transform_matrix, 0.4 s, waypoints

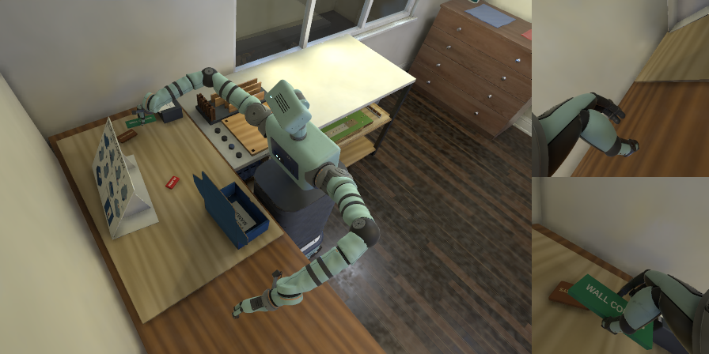R 508 -650 920, 28 -5 -96, -14 -99 1, 25, tips 13 12 104, 14 61 105, 5 38 53. L 599 397 932, 20 -7 -98, -92 34 -21, 40, tips 13 -13 105, 18 -66 105, 4 -65 105. Base. Camera 791 614 2050, -42 -45 -79, -80 59 9
right matrix: 0.951 -0.139 0.275 0.508 -0.131 -0.990 -0.050 -0.650 0.280 0.011 -0.960 0.920; gripper: 0.025; thumb: 0.013 0.012 0.104; index: 0.014 0.061 0.105; middle: 0.005 0.038 0.053
left matrix: -0.346 -0.917 0.199 0.599 -0.938 0.338 -0.071 0.397 -0.002 -0.211 -0.977 0.932; gripper: 0.040; thumb: 0.013 -0.013 0.105; index: 0.018 -0.066 0.105; middle: 0.004 -0.065 0.105
base: 0.000 0.000 0.000

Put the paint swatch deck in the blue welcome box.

right matrix: 0.907 0.333 0.258 0.486 0.320 -0.943 0.089 -0.490 0.273 0.002 -0.962 0.950; gripper: 0.009; thumb: 0.014 0.028 0.102; index: 0.015 0.046 0.101
left matrix: -0.346 -0.917 0.198 0.599 -0.938 0.338 -0.071 0.397 -0.002 -0.211 -0.978 0.931; index: 0.018 -0.065 0.105; middle: 0.004 -0.066 0.106
